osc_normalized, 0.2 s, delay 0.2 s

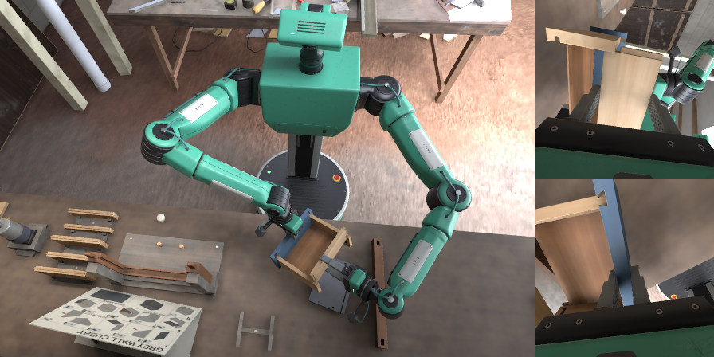R 534 -12 174, 14 24 -96, -49 -83 -28, 18. L 638 107 232, -49 -84 -25, -12 -22 97, 69. Base. Camera 899 13 1269, -46 -11 -88, -13 99 -5

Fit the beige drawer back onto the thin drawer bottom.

[0.000, 0.000, 0.000, 0.000, 0.000, 0.000, 1.00, 0.006, 0.006, -0.035, 0.000, 0.000, 0.000, -0.08, 0.000, 0.000, 0.000]
